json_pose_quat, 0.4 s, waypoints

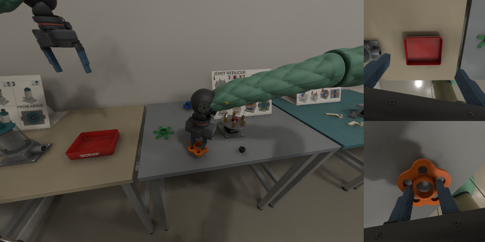R 525 18 58, 0 0 -100, -33 -95 0, 38. L 555 523 342, 0 1 -100, 11 -99 -1, 110. Base. Camera 147 21 451, 80 15 -58, 19 -98 0
{"right": {"position": [0.525, 0.018, 0.058], "rotation": [0.001, -0.986, 0.166, -0.002], "gripper": 0.038}, "left": {"position": [0.555, 0.523, 0.342], "rotation": [0.003, -0.998, -0.055, 0.000], "gripper": 0.110}, "base": [0.000, 0.000, 0.000]}

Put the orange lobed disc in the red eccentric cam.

{"right": {"position": [0.574, -0.023, 0.118], "rotation": [-0.002, -0.987, 0.161, -0.001], "gripper": 0.000}, "left": {"rotation": [0.001, -0.999, -0.052, 0.000]}}
